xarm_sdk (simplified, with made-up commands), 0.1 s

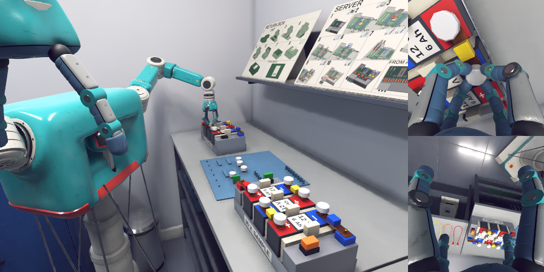R 387 -418 1275, -1 0 -100, 0 100 0, 126, tips 0 -73 123, 72 0 123, 0 72 123, -72 0 123. L 276 606 992, 0 1 -100, -66 -75 -1, 20, tips 0 17 122, 17 0 123, 0 -16 122, -17 0 123. Base. Camera 587 -578 1341, -27 91 -32, 96 26 -7
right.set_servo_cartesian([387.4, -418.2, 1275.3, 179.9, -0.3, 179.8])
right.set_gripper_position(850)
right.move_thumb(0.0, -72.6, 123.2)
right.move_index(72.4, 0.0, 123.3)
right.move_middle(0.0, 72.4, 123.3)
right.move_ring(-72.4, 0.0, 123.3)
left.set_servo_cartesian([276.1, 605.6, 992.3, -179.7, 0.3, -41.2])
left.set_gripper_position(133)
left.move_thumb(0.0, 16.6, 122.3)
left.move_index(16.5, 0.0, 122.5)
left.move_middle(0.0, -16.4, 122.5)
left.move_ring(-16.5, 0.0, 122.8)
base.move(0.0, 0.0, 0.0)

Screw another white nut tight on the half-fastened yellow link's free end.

right.set_servo_cartesian([387.5, -418.5, 1275.1, 179.9, -0.3, 179.8])
right.move_index(72.3, 0.0, 123.3)
right.move_middle(0.0, 72.3, 123.3)
right.move_ring(-72.3, 0.0, 123.3)
left.set_servo_cartesian([276.3, 604.7, 992.3, -179.8, 0.3, -66.3])
left.set_gripper_position(34)
left.move_thumb(0.0, 3.6, 115.7)
left.move_index(-3.9, 0.0, 111.1)
left.move_middle(0.0, 4.7, 110.4)
left.move_ring(5.6, 0.0, 109.6)
base.move(0.3, 0.0, 0.0)
